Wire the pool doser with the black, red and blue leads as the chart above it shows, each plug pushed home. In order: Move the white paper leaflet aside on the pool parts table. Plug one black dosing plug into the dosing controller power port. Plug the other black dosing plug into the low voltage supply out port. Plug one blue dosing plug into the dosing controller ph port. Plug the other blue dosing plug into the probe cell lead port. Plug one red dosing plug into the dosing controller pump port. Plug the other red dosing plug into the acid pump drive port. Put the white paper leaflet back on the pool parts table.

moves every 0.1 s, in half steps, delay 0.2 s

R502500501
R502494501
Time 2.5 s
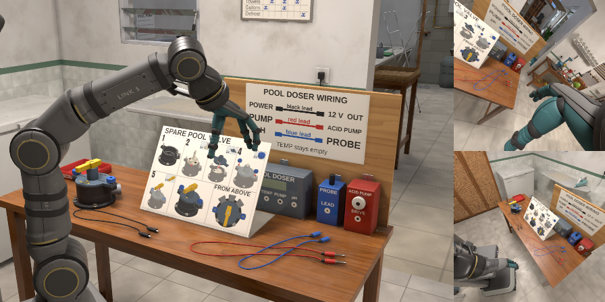C518 R504574486500600500582500558080t513490603i518589604m503590605e417567467

R502480501e500482500
R502462501e500464500
R503446499e502448501
R503436499e506444502
R503436499e506444502
R502442501e502446501
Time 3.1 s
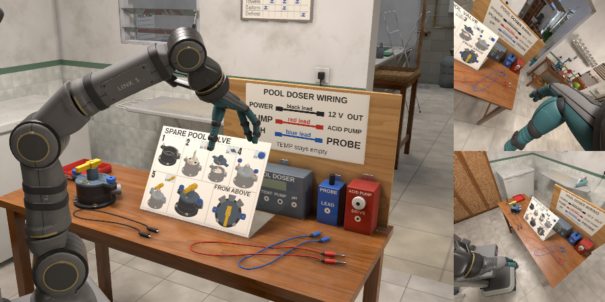C518 R504568486500600500582500558080t513490603i518589604m503590605e417560467

R502452501e496446498
R502466501e493452497
hold
hold
hold
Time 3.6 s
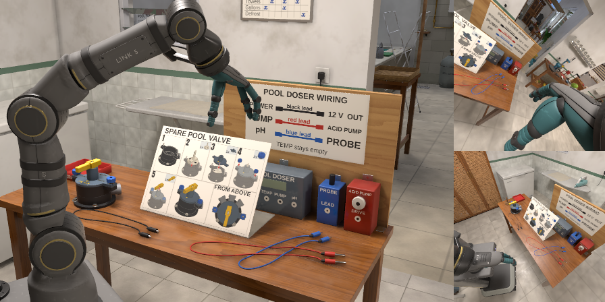C518 R504557486500600500582500558080t513490603i518589604m503590605e417549467

hold
hold
Ri499500500m500494500
Ri497500500m500472495
Ri496500500m501453477
Ri496500500m502455463
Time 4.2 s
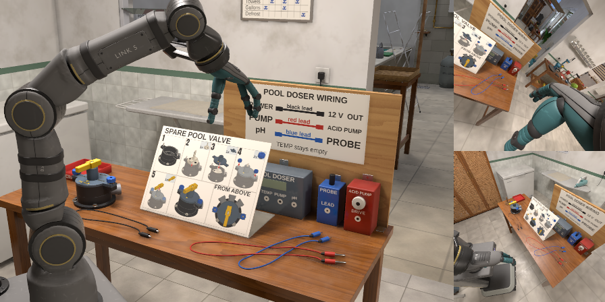C518 R504557486500600500582500558080t513490603i517589604m503582605e417549467

Rm502473465
hold
hold
Rm500499495
hold
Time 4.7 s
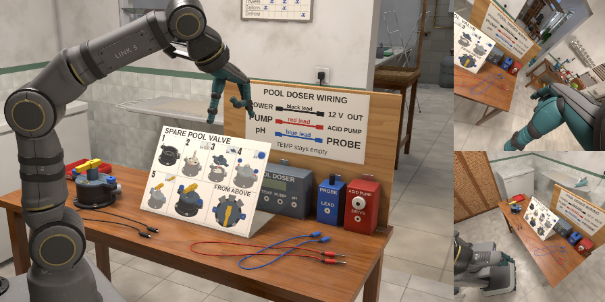C518 R504557486500600500582500558060t513490603i513588604m505537566e417549467

Rm500500497 B502504502
B506511505
B511520508
B515529511
B518536515
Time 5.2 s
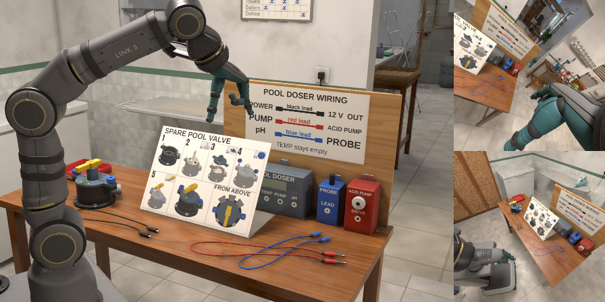C518 R503557492500600500581500559060t513489603i513588604m505536562e416549472

B521543518
B525549521
B528554523
B529558524
B530561525
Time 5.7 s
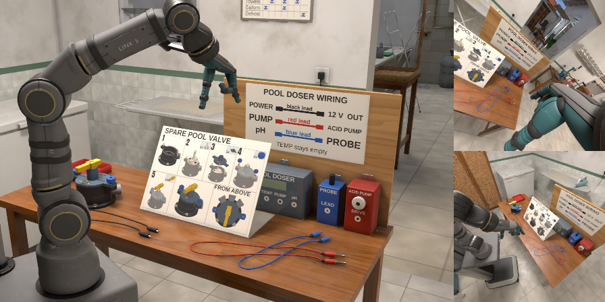C518 R496557525500600500577500564060t513489603i513588604m505536562e411549499

B532563526
B532564527
B532564526
B531562525
B530559525
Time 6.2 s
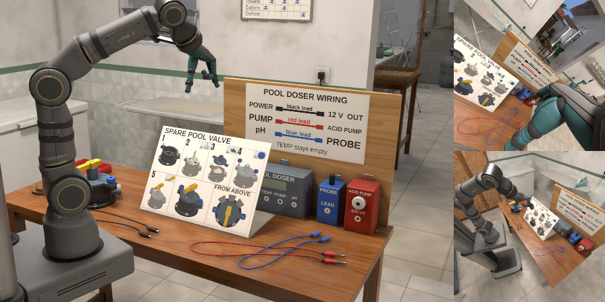C518 R483557570500600500570500571060t513489603i513588604m505536562e401549536

B527555523
B525550521
B522544518
B519537515
B515529512
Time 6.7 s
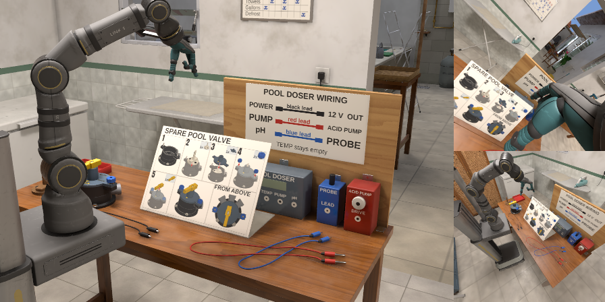C518 R469557607500600500564500577060t513489603i513588604m505536562e390549566

B511521509
B507513506
hold
hold
hold
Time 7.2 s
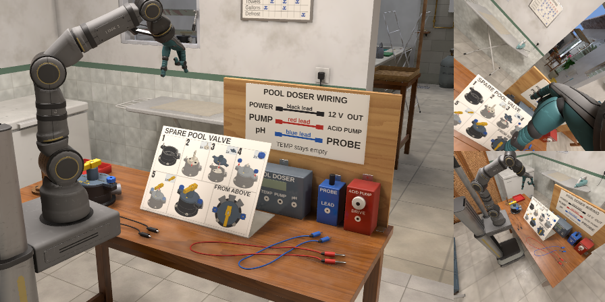C518 R463557620500600500562500579060t513489603i513588604m505536562e385549577

hold
hold
hold
R505504504499500502500i500499500
R524530521492498508500t500506501i500494501
R545560543484496513500t500509499i500489494
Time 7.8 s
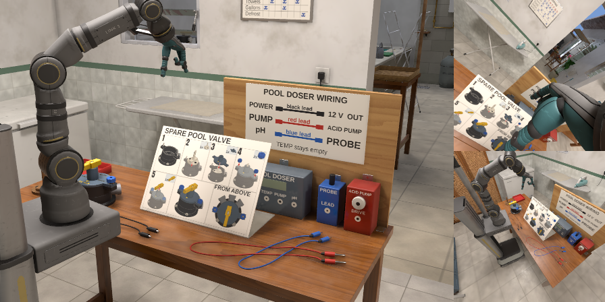C518 R463557620500600500562500579060t513489603i513588604m505536562e385549577

R564590564477492519500t500511496i500490491
R572608576474492521500t500513489i500492489
R573616579471492523500t500512488i500493489
R573622579471492523500t500512490i500490493
R570624575474492521500t501511495i501490496
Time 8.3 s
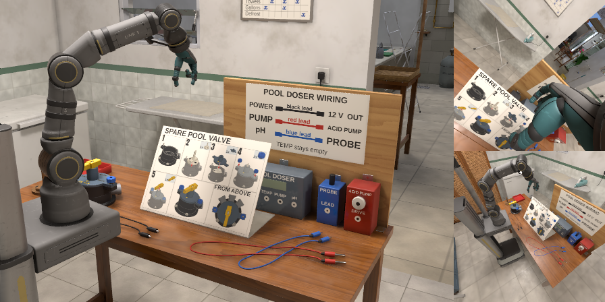C518 R473572629489599487558517580037t513504598i513572597m505536562e401551588

R566628571474492520500t501510498i501491499
R560630564478492517500t501511499i501489500
R552628557479492515500t501509499i501495500
R543616546481492514500t501506500i501495500
R533598536485494511500i500499500
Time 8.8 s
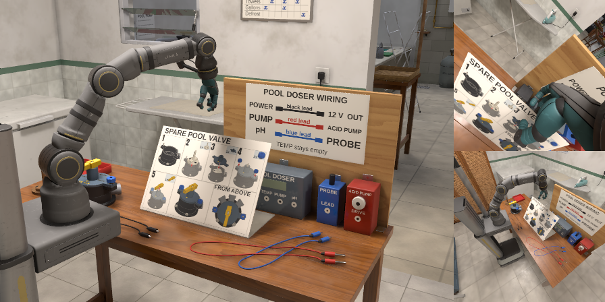C518 R486598644476591467549541577014t514520591i514557592m505536562e422566604

R521564522t499497499i501493498m500500499
Rt499496500i500498500m500500501
Rt500501500i500499500m500500501
R500500500500500500500t501508498i501494498m500500499
Rt501501500i500501500m500501500
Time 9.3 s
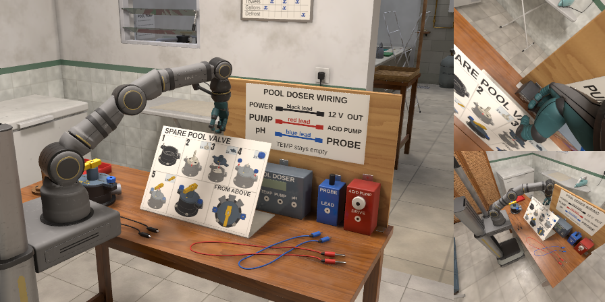C518 R492613650472587459544550575010t514522590i515552591m505536562e430576610

Rt500502499i500498499
Rt500498501i499504501m500500501
hold
hold
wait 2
R500506496
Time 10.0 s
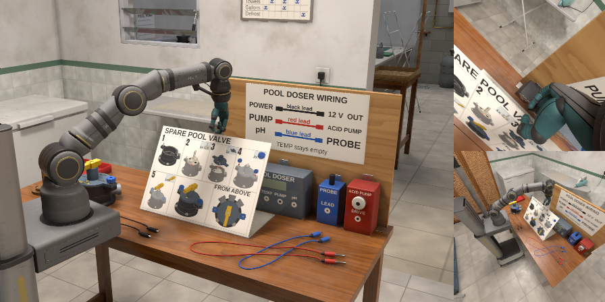C518 R492613650472587459544550575007t515525590i515554591m505537563e430576610

R497514492
R494518489
R492520488
R494516489502500501500
R497512492
hold
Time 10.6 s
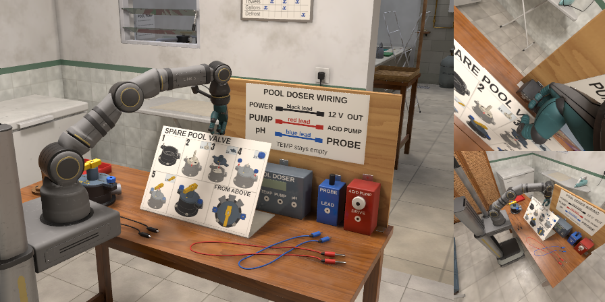C518 R491616648472587459544550575007t515525590i515554591m505537563e427572608

hold
hold
R498502499t500503500i500498500
R498504499498500499500t500505500i501496500
hold
Ri501496500
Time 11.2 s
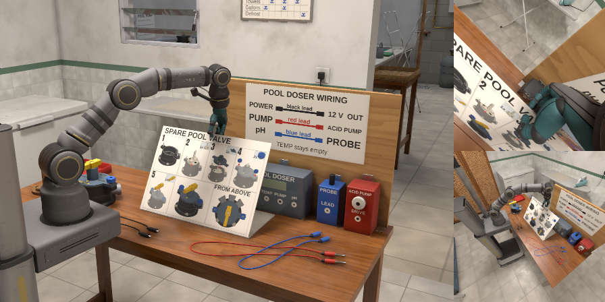C518 R490618647472587459543550575005t515527590i515552591m505536562e426571608

Rt500502500i500496500
Rt500502500i500496501
Rt500497500i500496500
R499500497t500497500i501495500
R495496491t500501499i500498499
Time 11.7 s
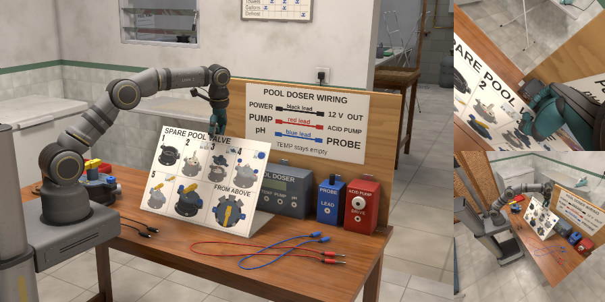C518 R490618647472587459544550575000t515530591i516547592m505536562e426571608

R492490484t501509496i501494496m500500499
R485480474t502516492i502489492m500500497
R481472468500502500500t502518489i503486489
R477460467500506500500t502517490m500500497
R475452468500510500500i503485489m500500497
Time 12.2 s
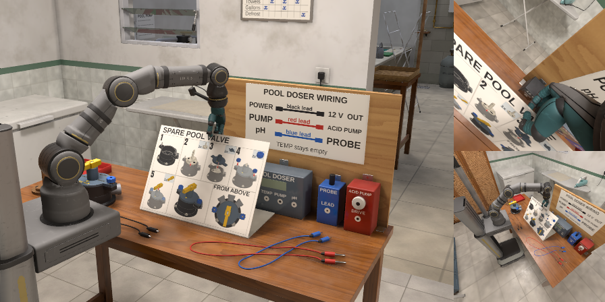C518 R488616644472587459544550575000t515532590i516544591m505537559e423568606

R477450473499512502500
R478452480499514502500t502517489m500500497
R484460487499514502500
R486468492500512500500
R493480495500508500500m500500498
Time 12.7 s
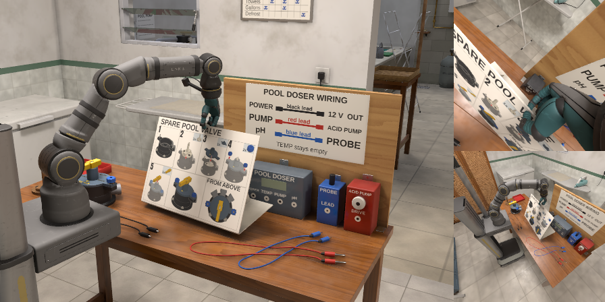C518 R483606639468587461550550571000t515532590i516544591m505537556e418562602

hold
hold
hold
R500498500497500501500m500501499
hold
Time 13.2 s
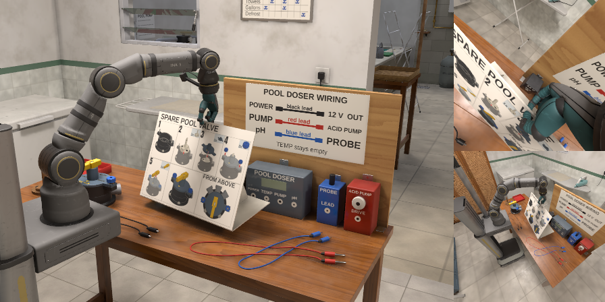C518 R482604638467587463552550569000t515532590i516544591m505537554e417561601

R498496499499502502500
R496492500500506500500
R490486502500510500500
R484480506500514500500
R474476515500516500500
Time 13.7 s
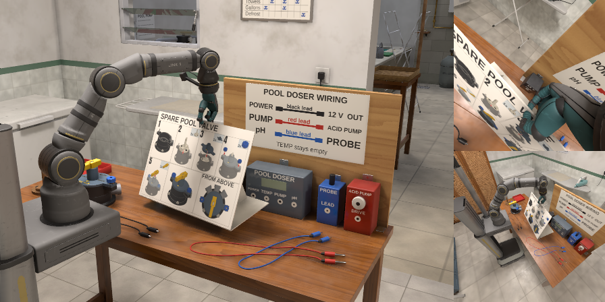C518 R481603638466586463554550568000t515532590i516544591m505538553e416561601

R465474526500518500500
R452474541500518500500
R444476555499518502500
R438478565499516502500
R434484574499512502500
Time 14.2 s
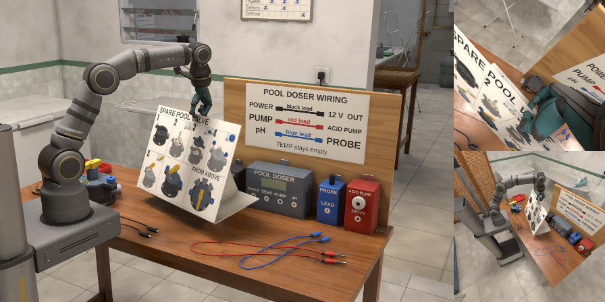C518 R474598644462587468562550560000t515532590i516544591m505538553e411558602

R434488581500508500500
R433494582500506500500
R432496584
R430498583
R430500583
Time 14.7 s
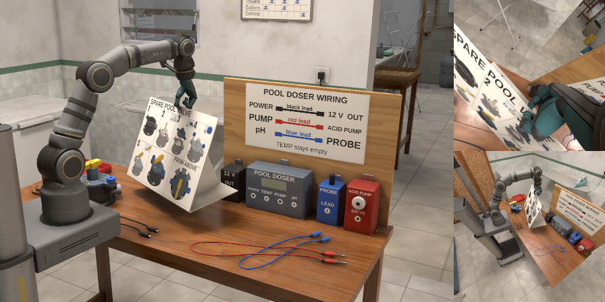C518 R459596661460587470566550556000t515532590i516544591m505538553e407558606

R431504582499498502500
R431508582499496502500
R432510580500494500500
R438516576500490500500
R446522573502486501500
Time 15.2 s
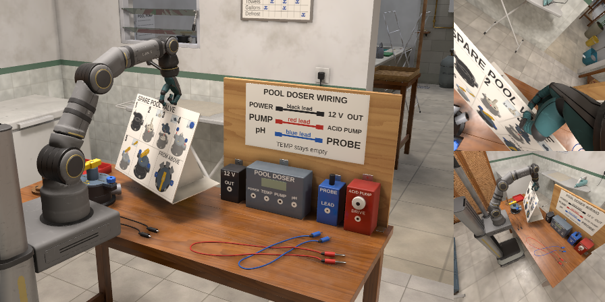C518 R445598678460586469565550557000t515532590i516544591m505538553e405562613

R459532561501484503500
R473540549502484501500
R485544535500486500500
R493544521500490500500
R500542511
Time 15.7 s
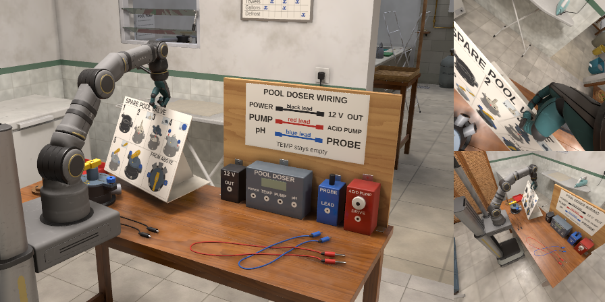C518 R436605691463586465559550564000t515532590i516544591m505538553e404567620

R500536504500496500500
R507530505
R516524513
R526524522
R530524528
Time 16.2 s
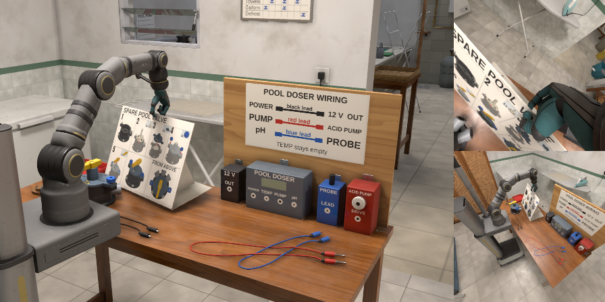C518 R437612693465586464557550565000t515532590i516544591m505538553e405568622

R529522525
R524518521
R517514516
R511510511
R507506505
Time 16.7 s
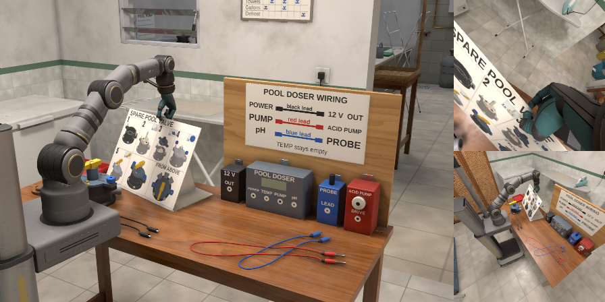C518 R442617699465586464557550565000t515532590i516544591m505538553e409577628

R504502502
hold
hold
hold
R503498499
hold
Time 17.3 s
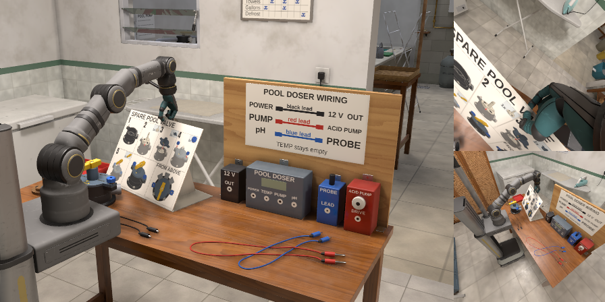C518 R443617699465586464557550565000t515532590i516544591m505538553e410579629

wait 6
Rt502516489i503485489
R501500498t501508495i501492495
Rt500499500i500499500
Ri500501500
R500500500t499498500i499502500
Rt500498500i500503500
Rt500496500i500504500
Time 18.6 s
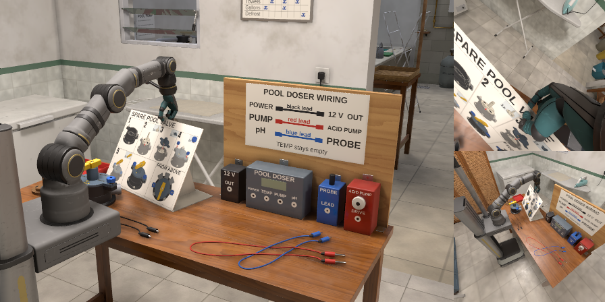C518 R443617699465586464557550565000t515531590i517545592m505538553e410579629

Rt499491501i498510500m500499504
Rt499488501i498513500m500500505
Rt499491501i498511500m500500506
Rt499495500m500500505
Rt500499499i499503500m500500504
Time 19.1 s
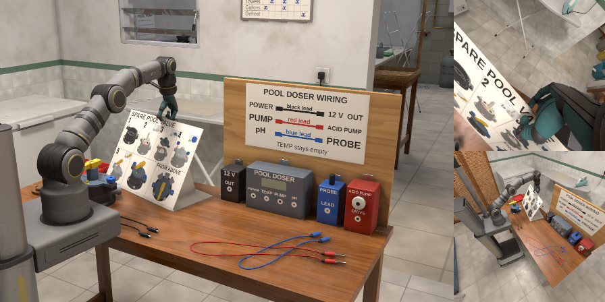C518 R443618699465586464557550565015t514520591i515558592m505537557e410580629

Rm500499503
hold
R503498499
R503490499m500500501
R505482498
R505470493502498501500
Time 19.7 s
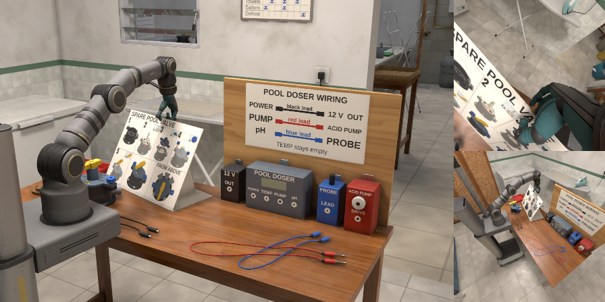C518 R443617699465586464557550565017t514519590i514560592m505536562e410580630

R505462489502494501500
R503456482506488502500
R499454476508482501500
R490460463510476502500
R478470449511470500500
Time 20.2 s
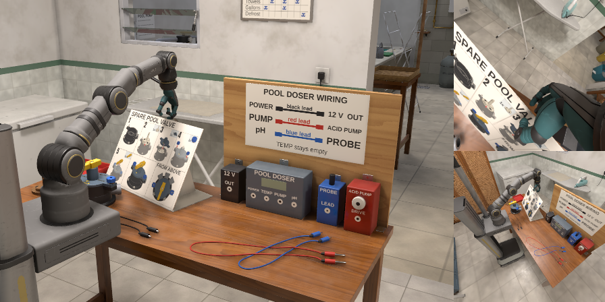C518 R443610697466587464552549570017t514519590i514560592m505536562e411578628

R463484432509466499500
R450500418507460499500
R438516405506456500500
R430534393504450500500
R428550383502444501500
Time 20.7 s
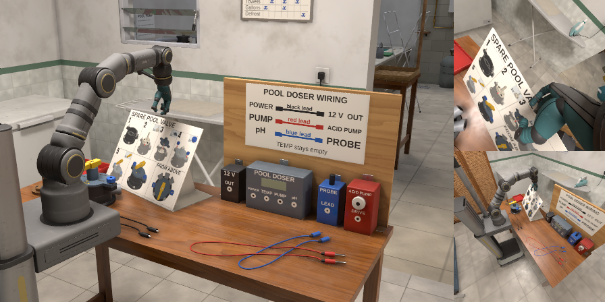C518 R437607685474589463536544582017t514519590i514560592m505536562e402559610

R428564378500438500500
R435570386498434504500
R447568399499430508500
R464560422498430514500
R481548447499432519500
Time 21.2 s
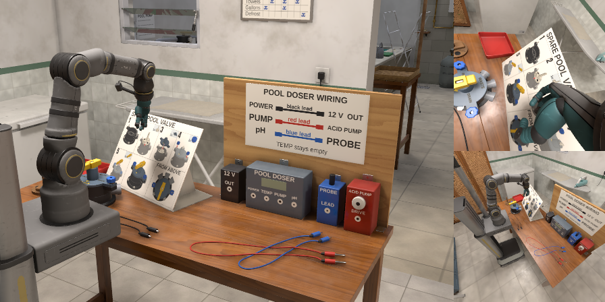C518 R422619660493590458493542590017t514519590i514560592m505536562e392550590

R497536471500436522500
R509524493503442523500
R512514503505458519500
R511506505503476512500
hold
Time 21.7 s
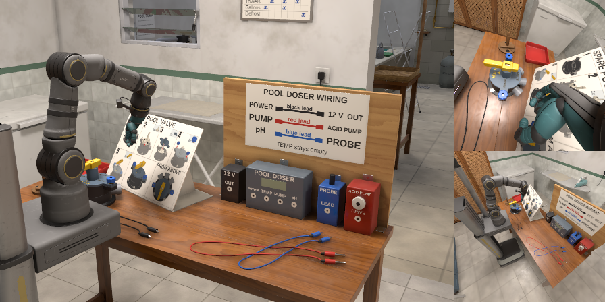C518 R421627653500590457450537578017t514519590i514560592m505536562e395551593

hold
hold
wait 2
B500499501
B498494506
B496484516
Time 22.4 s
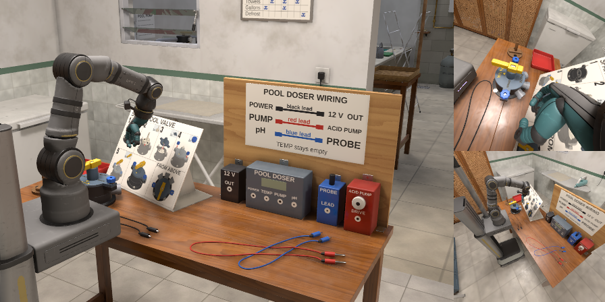C518 R421627654499591458445535576017t514519590i514560592m505536562e396552594

B493473527
B491462537
B489453545
B488446553
B487440559
